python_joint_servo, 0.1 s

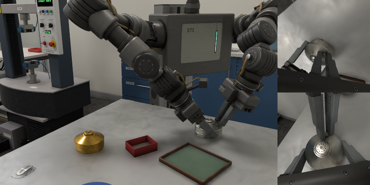R joints -59 130 28 124 -6 3 83, 478 -218 21, 25 64 -73, 93 -36 0, 84. L joints 107 -23 -124 54 -40 54 -83, 503 -192 50, -29 -31 -91, 96 -6 -28, 11. Torso joints 640. Base. Camera 1075 -723 374, -87 39 -30, 41 91 -1
right.servo_j([-1.025, 2.263, 0.486, 2.165, -0.100, 0.054, 1.452])
right.gripper.move(0.084)
left.servo_j([1.866, -0.396, -2.156, 0.942, -0.692, 0.934, -1.448])
left.gripper.move(0.011)
torso.move(0.640)
base.move(0.000, 0.000, 0.000)

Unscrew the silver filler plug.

right.servo_j([-1.028, 2.264, 0.486, 2.164, -0.099, 0.054, 1.449])
right.gripper.move(0.074)
left.servo_j([1.810, -0.421, -2.034, 0.826, -0.958, 0.897, -1.124])
left.gripper.move(0.000)
